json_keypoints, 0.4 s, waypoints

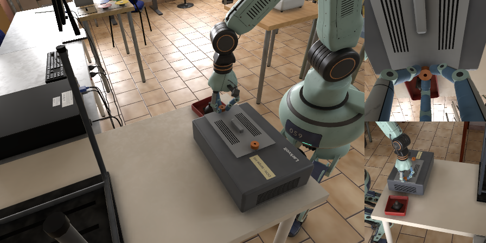R 291 -199 123, 0 0 -100, 59 -81 0, 18, tips 0 -17 146, 15 9 146, -14 10 146. Base. Camera 825 254 664, -46 -60 -65, -74 67 -9
{"arm": {"points": [291.3, -199.1, 243.1, 279.7, -183.7, 123.1, 302.2, -214.4, 123.1], "thumb": [0.0, -16.6, 146.1], "index": [15.0, 8.6, 145.6], "middle": [-14.3, 9.6, 145.9]}, "base": [0.0, 0.0, 0.000]}

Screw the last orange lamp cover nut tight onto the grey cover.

{"arm": {"points": [290.4, -198.6, 243.6, 294.3, -187.4, 123.7, 287.0, -209.5, 123.6], "thumb": [0.0, -2.2, 139.3], "index": [-1.9, -1.4, 135.6], "middle": [1.2, -2.8, 135.9]}, "base": [0.1, 0.0, 0.000]}
